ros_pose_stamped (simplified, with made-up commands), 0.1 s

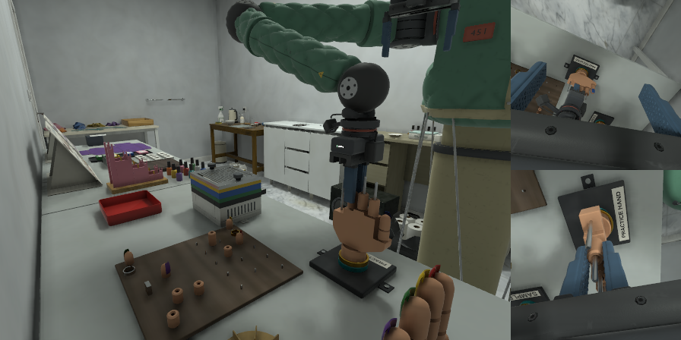R 646 -163 969, 1 0 -100, -98 19 -1, 17. L 441 -134 1262, 0 0 -100, 0 100 0, 110. Base. Camera 1161 31 1167, -72 -64 -27, -66 75 -2
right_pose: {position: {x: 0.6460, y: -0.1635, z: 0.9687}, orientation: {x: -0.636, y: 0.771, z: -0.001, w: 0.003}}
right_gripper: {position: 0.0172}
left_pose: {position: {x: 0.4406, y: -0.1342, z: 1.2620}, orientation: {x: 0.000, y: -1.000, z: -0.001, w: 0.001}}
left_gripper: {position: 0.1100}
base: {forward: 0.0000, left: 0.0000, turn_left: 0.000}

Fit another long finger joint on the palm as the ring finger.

right_pose: {position: {x: 0.6460, y: -0.1632, z: 0.9693}, orientation: {x: -0.636, y: 0.771, z: -0.003, w: 0.001}}
right_gripper: {position: 0.0322}
left_pose: {position: {x: 0.4410, y: -0.1340, z: 1.2619}, orientation: {x: 0.000, y: -1.000, z: -0.002, w: 0.001}}
